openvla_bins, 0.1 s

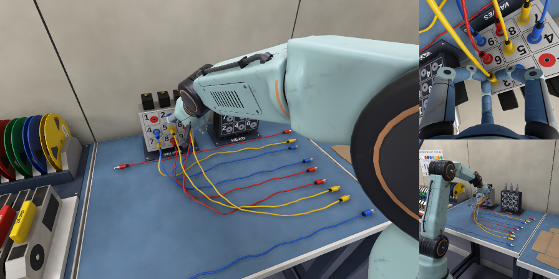R -68 -62 642, -22 13 97, -71 -70 -6, 11, tips 0 -12 129, 13 13 133, -10 -1 129. Base. Head -18 38. Camera 488, 0 -79 -62

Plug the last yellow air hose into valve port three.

128 128 128 127 128 129 13 128 128 128 128 128 128 128 128 128 128 128 128 128 128
